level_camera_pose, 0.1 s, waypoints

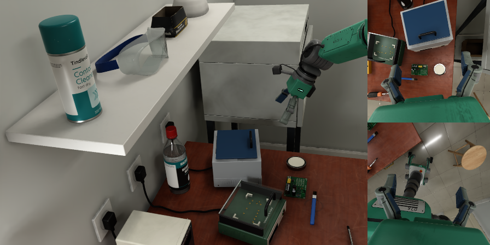R 651 504 1050, 0 100 0, 87 0 49, 116. L 238 648 1069, -50 87 5, 11 0 99, 116. Base. Camera 1666, -6 52 85, 99 11 0
R663626513500600500587500549116 L559662517450587505511500599116 B500500500

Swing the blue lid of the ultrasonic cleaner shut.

done
